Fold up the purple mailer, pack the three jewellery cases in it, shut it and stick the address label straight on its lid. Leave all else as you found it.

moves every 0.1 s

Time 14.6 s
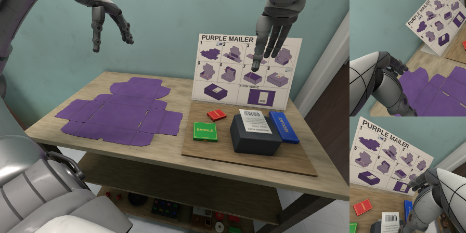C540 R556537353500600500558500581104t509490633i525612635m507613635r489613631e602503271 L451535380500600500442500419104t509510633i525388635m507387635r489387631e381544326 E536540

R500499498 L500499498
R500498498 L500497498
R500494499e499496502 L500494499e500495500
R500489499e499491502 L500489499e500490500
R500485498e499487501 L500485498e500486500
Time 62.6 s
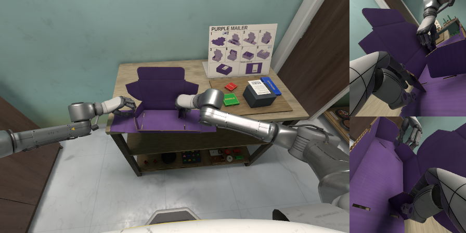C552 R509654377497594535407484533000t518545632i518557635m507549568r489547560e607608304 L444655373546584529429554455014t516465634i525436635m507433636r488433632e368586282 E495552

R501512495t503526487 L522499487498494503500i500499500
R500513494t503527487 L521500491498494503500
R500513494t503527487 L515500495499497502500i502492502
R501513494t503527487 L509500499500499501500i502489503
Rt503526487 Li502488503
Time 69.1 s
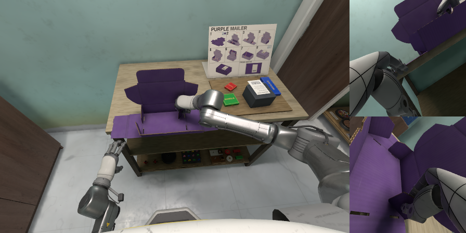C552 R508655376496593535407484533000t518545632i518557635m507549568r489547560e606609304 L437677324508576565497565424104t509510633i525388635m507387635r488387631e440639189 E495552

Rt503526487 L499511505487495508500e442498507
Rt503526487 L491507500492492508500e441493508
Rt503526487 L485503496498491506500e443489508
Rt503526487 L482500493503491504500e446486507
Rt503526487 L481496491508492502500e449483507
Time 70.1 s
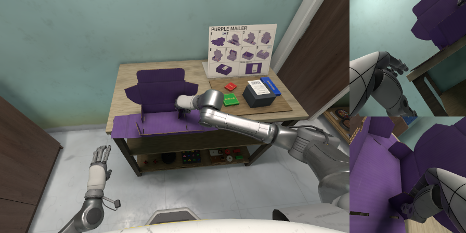C552 R508655376496593535407484533000t518545632i518557635m507549568r489547560e607609304 L424671316493561579507579439104t509510633i525388635m507387635r488387631e387624196 E495552

Rt503526487 L497488487510507495500
Rt503526487 L498491489507506496500
Rt503526487 L500494492505505497500
Rt503526487 L501497496503503498500
Rt503526487
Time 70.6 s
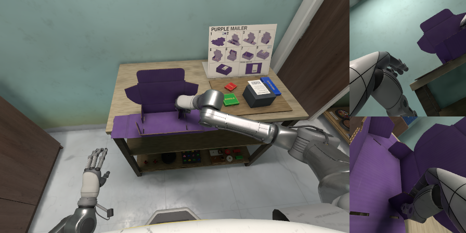C552 R508655376496593535407484533000t518545632i518557635m507549568r489547560e607609304 L424667311504552585506585448104t509510633i525388635m507387635r488387631e378618198 E495552

Rt503526487
Rt503526487 L500500500
Rt503526487
Rt503526487 L501503502501500500500
Rt503526487 L504511507503500501500
Rt503526487 L506518513505500501500
Rt503526487 L507520515507500501500
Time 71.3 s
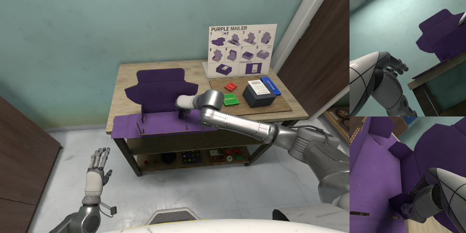C552 R508655376496593535407484533000t518545632i518557635m507549568r489547560e607609304 L425672315503548588505587452104t509510633i525388635m507387635r488387631e381622203 E495552

Rt503526487 L507520515507500501500
Rt503526487 L507521514506499501500
Rt503526487 L507521515506499501500
Rt503526487 L508521515506500501500
Rt503526487 L507518515505500501500
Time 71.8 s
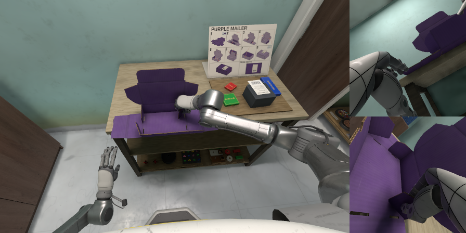C552 R508655376496593535407484533000t518545632i518557635m507549568r489547560e607609304 L429683323502535594504593465104t509510633i525388635m507387635r488387631e391632216 E495552

Rt503526487 L503510516
Rt503526487 L500503517501500501500
Rt503526487 L498500518501500500500
Rt503526487 L498499518501499500500
Rt503526487 L498498517501500500500
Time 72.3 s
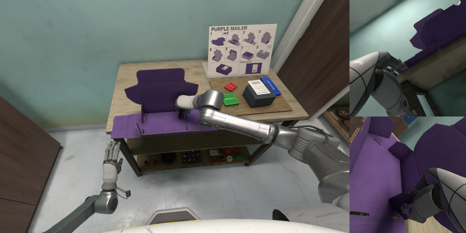C552 R508655376496593535407484533000t518545632i518557635m507549568r489547560e607609304 L429685333501531595503595469104t509510633i525388635m507387635r488387631e395635226 E495552

Rt503526487 L498496514
Rt503526487 L498490508500501499500
Rt503526487 L498484503500502497500e492495495
Rt503526487 L499482501500503497500
Rt503526487 L499482502500504498500
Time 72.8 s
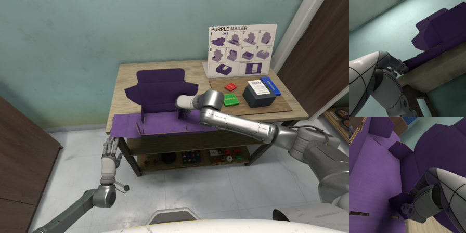C552 R508655376496593535407484533000t518545632i518557635m507549568r489547560e607609304 L428680337505531595505595469104t509510633i525388635m507387635r488387631e391634227 E495552

Rt503526487 L500482503499505497500
Rt503526487 L501480504498507497500m500500501
Rt503526487 L504477505497508497500
Rt503526487 L506475505497508497500
Rt503526487 L508474504496508497500i500499500
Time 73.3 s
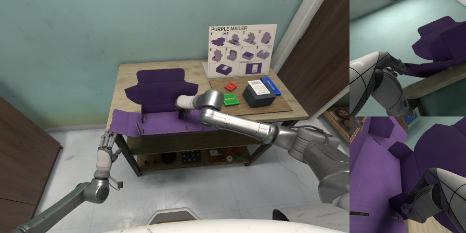C552 R508655376496593535407484533000t518545632i518557635m507549568r489547560e607609304 L430668339519534592506593464104t509510633i524389635m507387636r488387631e381626227 E495552

R501512497t503526487 L511474502495507498500
R500508499t503526487 L515475500493504500500m500500499
R500504501t503526487 L518476498491502501500i501498499e496497486
R500500502t503526487 L519476497491501501500i501498499
R500497503t503526487 L516479497492501501500
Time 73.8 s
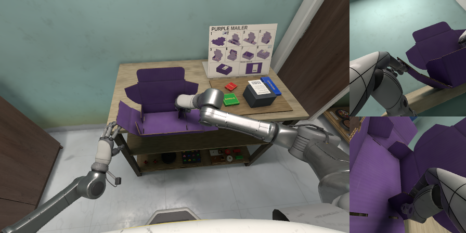C552 R508654376497594534407485533000t518545632i518557635m507549568r489547560e607608304 L439654339525548584504586450104t509510633i524391636m507388635r488387631e377622222 E495552

Rt503527487 L509488498i502495498
R500500500t503527487 L503496498
Rt503527487 Li502493497
Rt503527486 Li501492497
Rt503527486 Li501492497
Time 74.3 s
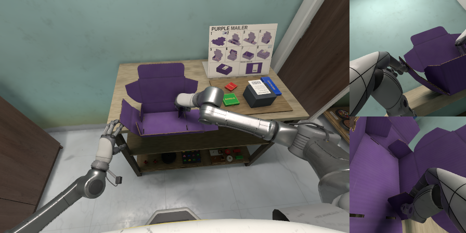C552 R508653377497594534407485533000t518545632i518557635m507549568r489547560e607607305 L441652338526551582504584447104t509510633i525391636m507387635r488387631e377622219 E495552

Rt503527486 L502499499499499500500t501494501i500497499m500503500r500504500
Rt503527486 L508495499497497501500t501491501i500503500m500507500r500507500
Rt503527486 L512491498496495502500t502489501i500507500m500510500r500510500
Rt503527486 L514490497495494502500t502489500i501508499m500511500r500510500
Rt503527486 L515490496495494502500t502489500m500511500r500511500
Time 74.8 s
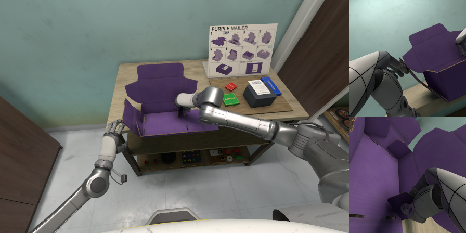C552 R508653377497594534407485533000t518545632i518557635m507549568r489547560e607607305 L445649337519557580506581441085t511498634i524398636m506397635r488397631e388630212 E495552

Rt503527487 L515490497496495502500t501496500i501505499m500506500r500506500
Rt503527487 L514490498496495502500t501496500i500505500m500505500r500506500
Rt503527486 L514491499497494503500i500506500m500504500r500504500
Rt503527486 L515492500498493503500t500499500i501500500m500500501
Rt503527486 L516493500498493503500t500491500i500504500m500503500
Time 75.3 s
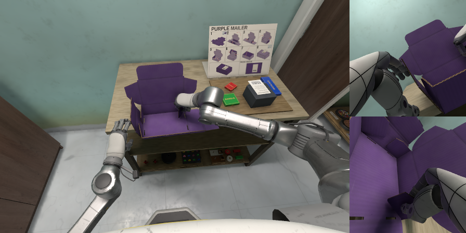C552 R508653377497594534407485533000t518545632i518557635m507549568r489547560e607607305 L452644337509563577509577437069t512492634i524406635m506406635r488407631e408639206 E495552

Rt503527486 L516494501498494503500t501482499i500509500m500505500
Rt503527486 L516494501498494503500t501480498i500511500m500507499
Rt503527486 L516495502497493503500t499506500i501498500m500500501
Rt503527486 L519498504496491504500m500498501
Rt503527486 L520499508494491505500i501492500m500497500e529509523
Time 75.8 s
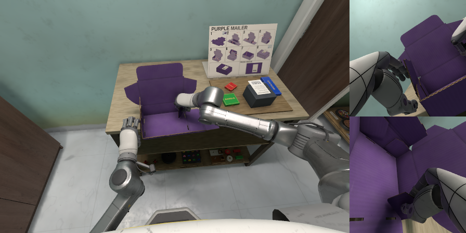C552 R508653377497594534407485533000t518545632i518557635m507549568r489547560e607607305 L460642338494567574514574434059t513485634i524410635m506409636r488407631e424644210 E495552

Rt503527486 L516500514490495505500i501495500e514506536
Rt503527486 L512501517487499505500i501496500e502504543
Rt503527486 L509501516485503505500e495502544
Rt503528486 L508502514485506505500t500499500i502498500e494500540
Rt503528486 L507504511485508506500t501492500i501503500m500501500r500504500
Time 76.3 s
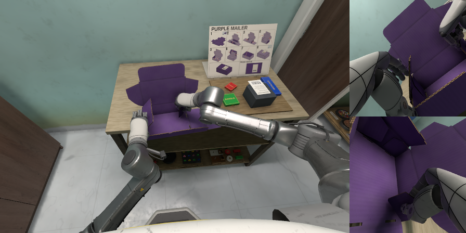C552 R509653378498594534407485534000t518544632i518556635m507549568r489547560e607607305 L466643345486582556507557418075t511497633i524404635m506408635r488407631e425646230 E495552

Rt503528486i506469483 L505504508486510506500t501486500i501506500m500502500r500505500
Rt503528486 L502504506488511505500t501485500i500507500e492496522
Rt503528486 L500504505490512504500t501484500m500502500e488495519
R497501496t503528486 L498503502491514503500t501484500i501507500
Rt503528486 L496503500492516502500t501483500i501508500m500502500
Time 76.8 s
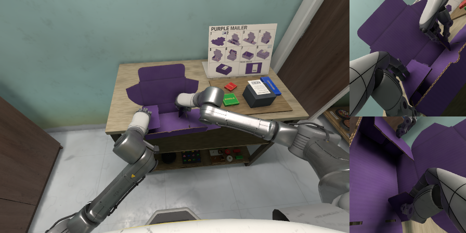C552 R509653377497594534407485534000t518544632i518557635m507549568r489547560e606607305 L466645347488591540482538409069t511493634i524406635m506409635r488412631e417643241 E495552

Rt503528486 L494503499493517501500t501484500i501508501m500503500r500501500
R497502496t503528486 L494504497493518500500t500489499i501508500m501502500r500495500
Rt503528486 L493504496494518499500t499497500i501505500m501500501
R498502497t503528486i506469482 L492504497494518498500t499507500i501502500m501501501r500500501
Rt503528486 L493504499494518498500t498512501i500497500m501499501r500500501
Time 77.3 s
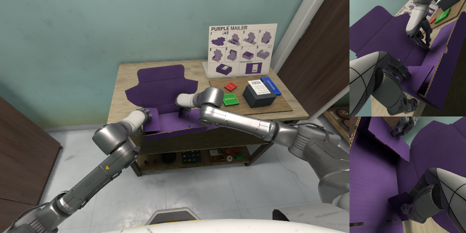C552 R508653377497594534407485534000t518544632i518557635m507549568r489547560e607607305 L464645346501594533452530417053t514480634i525412635m506409635r488408631e396635247 E495552

Rt503528486 L494504500494516498500t498511500i500495500m501499501r500499500
Rt503528486 L496504500496509498500
Rt503528486 L497504500
Rt503528486 Li500501500
Rt503528486 Li500501500m502501501
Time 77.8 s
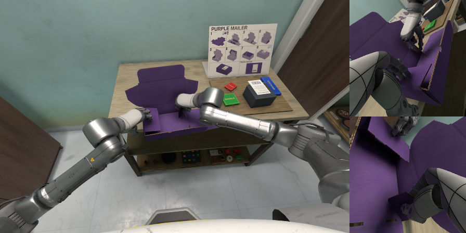C552 R509653377497594534407485534000t518544632i518557635m507549568r489547560e607607305 L463646346508595530441528424067t512490634i525407635m506407635r488407631e387628250 E495552

R500499500500500500500t503528486 L500499499500500500500m502501502
Rt503528486
R499500499t503528486
Rt503528486 L499501500
Rt504528486 Lm500502500
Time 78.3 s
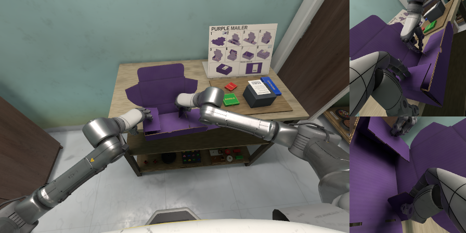C553 R509653377497594534407485534000t518544632i518557635m507549568r489547560e607607304 L464645346508595530441529425067t512491634i525408635m507407636r488407631e387628250 E495552

Rt504528486
Rt504528486 L498503500499502500500
R498501497t504528486 L496506503497509500500
Rt504528486 L494508506494515500500m500501500
R498501497t504528486 L493507508494517499500
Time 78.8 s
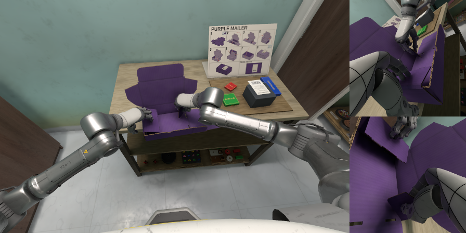C552 R508653377497594534407485534000t518544632i518556635m507549568r489547560e607607305 L463647347513596525429526434067t512491634i525408635m507407635r488407631e380621255 E495552

Rt504528486 L493504510496517498500m499502500
Rt504528486 L494503510496517498500
Rt504528486 L495501510496518499500
Rt504528486 L495501512496518499500
Rt504528486 L496501515497517500500
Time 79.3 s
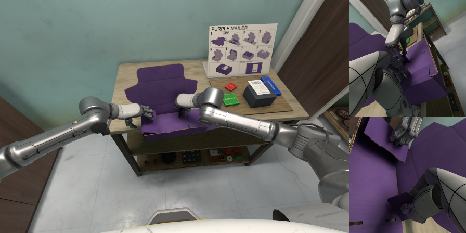C553 R508653376497594534407485534000t518544632i518557635m507549568r489547560e607607304 L462648352522597513411525461067t512491634i525408635m506408635r488407631e369600272 E495552

Rt504528486 L497501519497516501500
Rt504528486 L499502522496516503500
Rt504528486 L501503522496516504500
Rt504528486 L503504517497513507500
Rt504528486 L503508510497508512500
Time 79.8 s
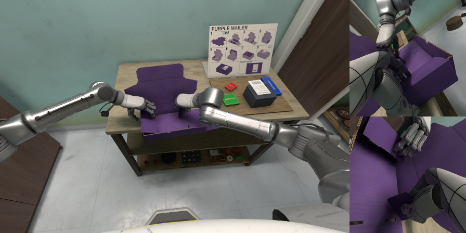C553 R508653376497594534407485534000t518544632i518557635m507549568r489547560e607607304 L462651362516599502402516486067t512491634i525408635m506408635r488407631e376590290 E495552

Rt504528486 L502511505498504514500
Rt504528486 L501507501499501509500m500502500
Rt504528486
Rt504528486
Rt504528486i506470483
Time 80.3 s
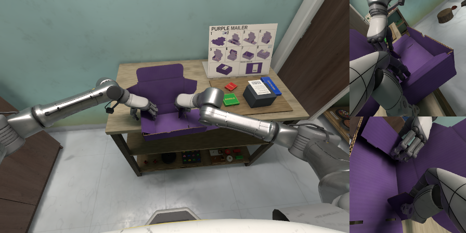C553 R508653376497594534407485534000t518544632i518557635m507549568r489547560e607607304 L462653362505600500401505488067t512491634i525407635m506408635r488407631e380588296 E495552

Rt504528486 Lm500501500
Rt504528486 Lt500497500r500503500
Rt504528486 Lt501494500m500501500r500505500
Rt504528486 Lm500501500r500505500
Rt504528486 Lt501495500m500501500r500505500
Rt504528486 Lt501496500m500501500r500505500
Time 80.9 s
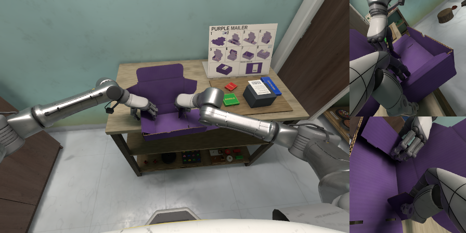C553 R508653376497594534407485534000t518544632i518557635m507549568r489547560e607607304 L462653362505600500401505488061t513484634i525407635m506408635r489413631e380588296 E495552

Rt504528486 Lt501496500r500505500
Rt504528486 Lr501500500
Rt504528486 Lt500497500r500499500
Rt504528485 Lt500497500
Rt504528485
Rt505528485 Lt500498500
Rt504528486 Lt500498500
Rt504528486 Lt500498500
Rt504528486 Lt500498500
Rt504528486
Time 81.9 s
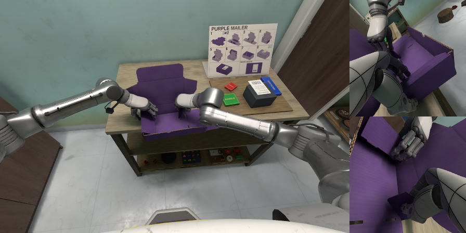C553 R508653376497594534407485534000t518545632i518557635m507549568r489547560e607607304 L462653362505600500401505488053t514477634i525407635m506408635r489413631e380588296 E495552

Rt505528486 Lt500498500
Rt505528486
Rt505528486
Rt505528486 Lt500498500
Rt505528486
Rt505528486
Rt505528486 Lt500499500
Rt505528486 Lt500499500
Rt505528486
Rt505528486 Lt500498500
hold
Lt500501500i500502500
Lt500496499i500505500m500502500r500501500
Lt500496499m500503500
L500502498500499501500t500495499
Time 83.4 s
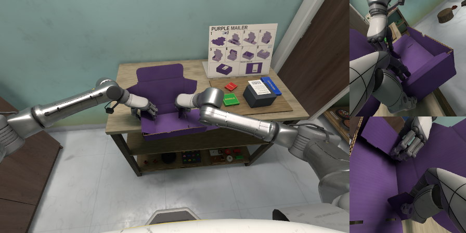C553 R508653376497594534407485534000t518545632i518557635m507549568r489547560e607607304 L462653362505600500401505488048t515473634i525409635m506409635r489414631e380588296 E495552

L499503497t500496499r500501500
L499504496500499502500t500496499
L499504495t500497499i500504500
L499504495499499502500t499497500m500502500r500501500
L499505495499498502500t499498500
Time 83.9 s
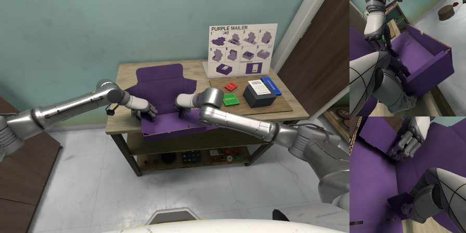C553 R508653376497594534407485534000t518545632i518557635m507549568r489547560e607607304 L462655361502600500401502485044t515471633i525411635m506410635r489414631e380588295 E495552

L499506495t499499500
L498507495500499502500t499499500r500501500
L498507494499499503500t499499500
L497508494499499503500t499498500m500501500
L497508494499499502500t500498499
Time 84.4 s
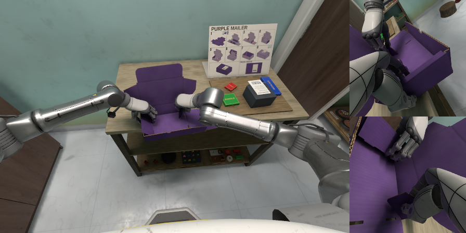C553 R508653376497594534407485533000t518545632i518557635m507549568r489547560e607607304 L461656360501600500401501483043t515470633i525410635m506410635r488414631e379589294 E495552

L497509493499499502500t499498499
L497510494499499503500t499499499
L497510494499499503500t499499500
L496511493498499503500t499499500
L496509494t500498500r500501500
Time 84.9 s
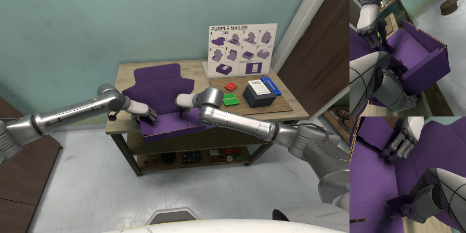C553 R508653376497594534407484533000t518544632i518557635m507549568r489547560e607607304 L461659358498600499402498481044t515470633i525411635m506410635r488410631e379590293 E495552

L496504496499499500500t500497500m500504500r501503500
L498499498501499497500t500495499i500505500m500503500r500501500
L498498499501499496500t500494499i500506500m500503500
L498497499501500495500t500493499i499507500m500503500
L498497499501500495500t500492498m500504499
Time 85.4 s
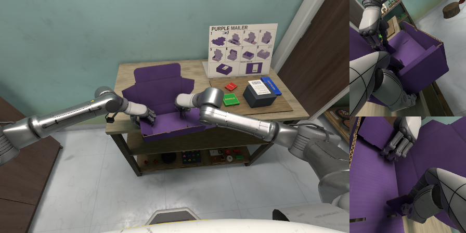C553 R508653376497594534407485533000t518544632i518557635m507549568r489547560e607607304 L460660357504600500402504480040t516468633i525411635m506412636r488409632e377591290 E495552

L498497499501500495500t500492498i499508499r501503500
L498497499501500494500t500491497i500509499m500505499
L498496499501500494500t500490497i500510499
R501502500500500499500 L499496499502500494500t500489497i500510499m500506499r500504499
L499496499502500494500t500488497i499511499
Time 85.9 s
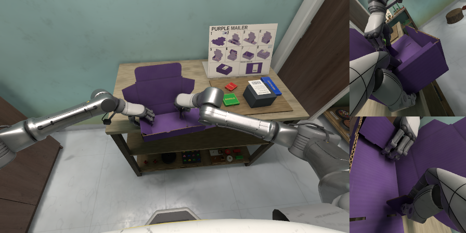C553 R508653376497594534407485533000t518544632i518556635m507549568r489547560e607607304 L460659357512599502403512480039t516467632i525412635m506412636r488409632e376592287 E495552

R502503500 Lt500487497i499512499
Lt500486496m500507498
Lt500485496i500513499
Lt500484496r500505500
Lt500483495i499514498m500507498
L501496499t500482495m500508498
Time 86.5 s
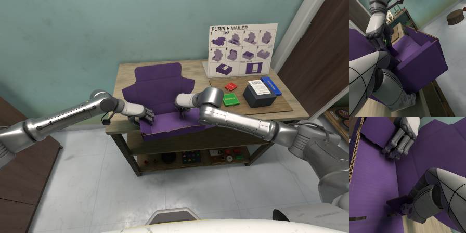C553 R508653376497594534407485533000t518544632i518557635m507549568r489547560e607607304 L460659357513599502403513480038t516467633i525413636m506412636r488409631e375593287 E495552

Lt500481494i499515498
Lt501480494r501505499
Lt501479493i499515498m500508498
Lt501478493i499516498r500506499
Lt501478492m500509497
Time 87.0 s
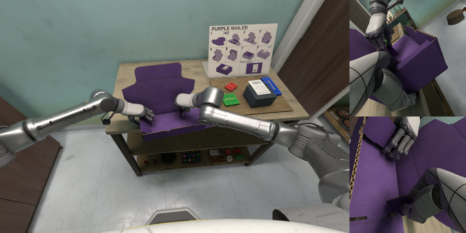C553 R508653376497594534407485533000t518544632i518557635m507549568r489547560e607607304 L460659357513599502403513480037t516466632i524413635m506413636r489410631e375593287 E495552

Lt501480493i500514498m500508498r500505499
L500497498500499499500t500492498i500506500m500503499r500502500
L500497496500498501500t500501500i500499500m500499500r501500500
L499497495500498503500r500499500
R503504499 L498497496500498503500t500501500i499500500m500499500
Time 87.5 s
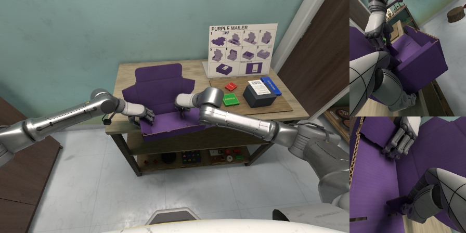C553 R508653376497594534407485533000t518544632i518556635m507549568r489547560e607607304 L460658356509600502403509478041t516468633i525410636m506411636r489408632e375592287 E495552

R503505499t506529485 L498498496499498503500t500501500i500501500r500499500
L498498496499498504500t500502500i500499500m500499500r500499500
R502505500 L498498495499498505500t499504500i500498499m500498499r501497500
R502506499 L497498495499498505500m500498499
Li500501500
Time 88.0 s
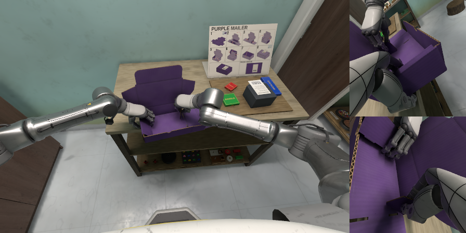C553 R508653375497594534407485533000t518544632i518556635m507549568r489547560e607608304 L459658355500600500403500474049t515471632i524405635m506405636r488402631e375591288 E495552

hold
L498499498500500500500i500504501m500503500r501503500
Li500505500
Lm501504499r500504500
Li500506500m501504499r500504500
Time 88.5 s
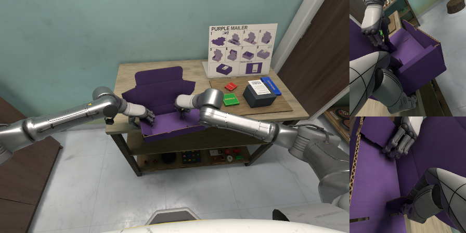C553 R508653375497594534407485533000t518544632i518556635m507549568r489547560e607608304 L459658355500600500403499474050t515472632i524405635m506405636r489402631e375591288 E495552

Lm501504499r500505500
Lr500514499
Lr500514499
Ri506471484 Li501504500m500503500
hold
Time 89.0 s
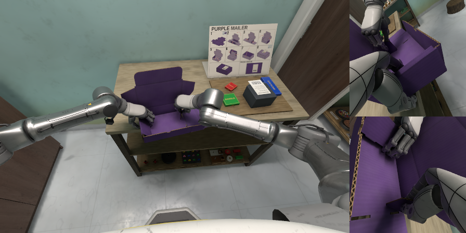C553 R508654375497594534407485533000t518544632i518556635m507549568r489547560e607608304 L459658355500600500403500474046t515472632i524410635m507409635r488408631e375591288 E495552

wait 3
Lm499500500
hold
hold
Lm500489500r500493501
Lm501485500r500486499
Lm501485500r500485499
Lm500496500r500486498
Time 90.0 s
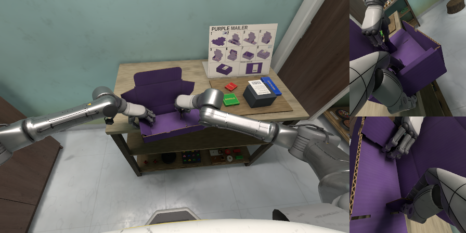C553 R508654375497594534407485533000t518544632i518556635m507549568r489547560e607608304 L459658355500600500403500474054t515472632i525407635m506395636r488397631e375590288 E495552

R503503501 Lm500503500r500497500
Lm500506500r500503501
Lm500504500
Rt507530484
Lr500502500
Lr500501500
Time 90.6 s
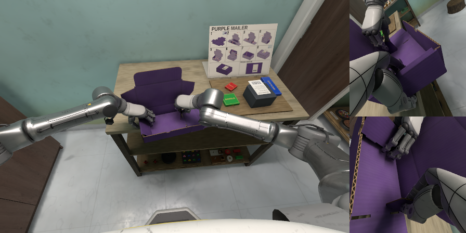C553 R508654375497594534407485533000t518544632i518556635m507549568r489547560e607608304 L459658355500600500404500474053t515472632i525407635m506399636r488396632e375591288 E495552

hold
hold
L500499497505500502500
L500499496511500503500
L500499495513501503500
L500499495513501504500
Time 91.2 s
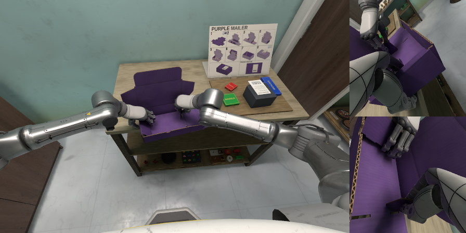C553 R508654375497594534407485533000t518544632i518556635m507549568r489547560e607608304 L459657354495599515403499474052t515472632i525407635m506399636r488396632e373593284 E495552

L501499496513500504500i500504500
L501499496513500503500
L501499496508500502500
Rt508530484i506472485
hold
